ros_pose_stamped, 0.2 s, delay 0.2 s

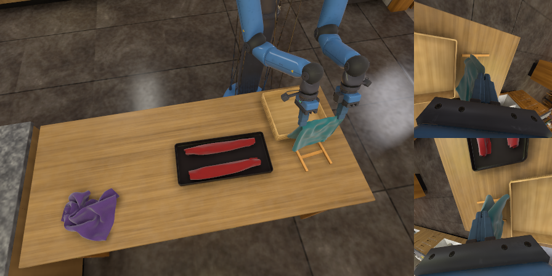R 593 -14 242, 40 2 -92, -91 -4 -40, 2. L 585 157 241, 40 2 -92, 92 4 40, 3. Base. Camera 1030 -471 1121, -44 5 -90, 15 99 -2
right_pose: {position: {x: 0.5925, y: -0.0145, z: 0.2419}, orientation: {x: -0.707, y: 0.676, z: -0.142, w: 0.149}}
right_gripper: {position: 0.0017}
left_pose: {position: {x: 0.5848, y: 0.1569, z: 0.2405}, orientation: {x: 0.678, y: 0.706, z: 0.148, w: 0.142}}
left_gripper: {position: 0.0029}
base: {forward: 0.0000, left: 0.0000, turn_left: 0.000}

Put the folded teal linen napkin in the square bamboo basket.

right_pose: {position: {x: 0.5612, y: -0.0159, z: 0.2116}, orientation: {x: -0.706, y: 0.675, z: -0.149, w: 0.154}}
right_gripper: {position: 0.0000}
left_pose: {position: {x: 0.5539, y: 0.1557, z: 0.2111}, orientation: {x: 0.675, y: 0.706, z: 0.157, w: 0.150}}
left_gripper: {position: 0.0000}
base: {forward: -0.0001, left: 0.0000, turn_left: 0.000}
